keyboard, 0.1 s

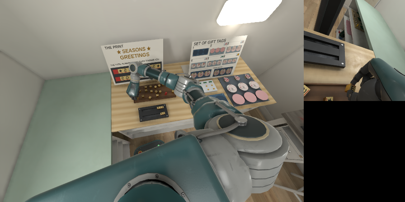R -111 662 349, 1 100 0, -32 1 -95, 4, tips 15 33 124, 16 59 125, 6 44 71, -10 40 63, -21 39 57. Base. Head -20 64. Camera 1520, 0 90 43, 100 0 0

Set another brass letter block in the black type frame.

> d16 r3 s12 q3 x4
